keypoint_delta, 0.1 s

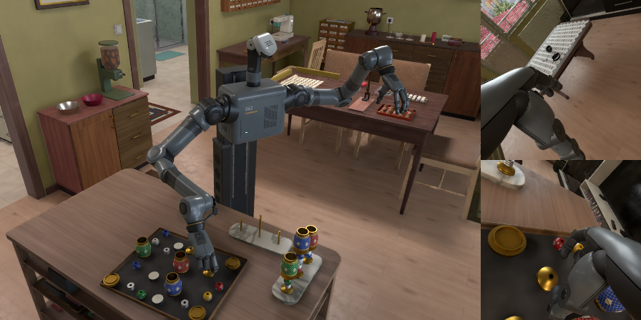R -101 977 976, 0 100 0, 39 0 -92, 28, tips 18 15 108, 27 77 109, 6 44 75, -13 40 67. L 653 575 1534, 0 100 0, -49 0 87, 96, tips 17 13 122, 29 -106 123, 6 -107 125, -18 -107 121. Camera 1020, 1 49 87, 100 -2 0

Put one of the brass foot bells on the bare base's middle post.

R499516501500501502504500493t500500500i500501500m500500500r500500500
